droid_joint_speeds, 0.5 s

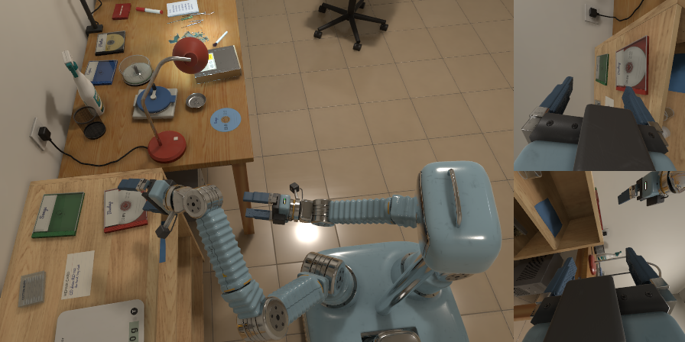R joints -89 38 -20 108 -11 -36 -74, 240 412 850, 23 97 0, 0 0 100, 94. L joints -29 -40 -29 92 -92 68 -45, 227 703 999, 37 85 -38, -15 -34 -93, 94. Torso joints 244. Camera -292 395 1871, 54 -2 -84, -10 -99 -4

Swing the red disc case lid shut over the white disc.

done
